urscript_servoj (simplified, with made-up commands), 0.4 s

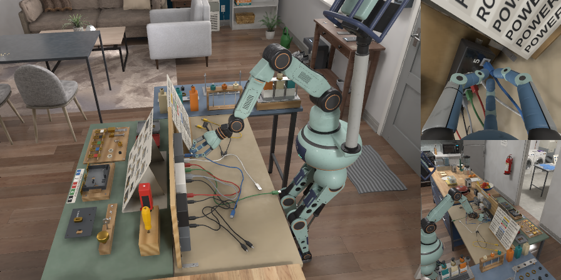R joints -12 37 110 20 -30 167, 648 101 947, 82 1 -58, -58 -1 -82, 11, tips 0 -13 147, 12 7 146, -13 7 147. Torso joints 293. Base. Camera 707 1479 1965, -8 -82 -57, -99 11 -2
servoj([-0.2066, 0.6492, 1.9212, 0.3457, -0.5196, 2.9231])
rq_move(234)
set_thumb([0.000, -0.013, 0.147])
set_index([0.012, 0.007, 0.146])
set_middle([-0.013, 0.007, 0.147])
set_torso([0.293])
set_base([0.000, 0.000, 0.0000])

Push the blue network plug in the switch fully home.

servoj([-0.2050, 0.6672, 1.9062, 0.3374, -0.5306, 2.9305])
rq_move(255)
set_thumb([0.000, -0.005, 0.147])
set_index([0.007, 0.004, 0.146])
set_middle([-0.005, 0.004, 0.147])
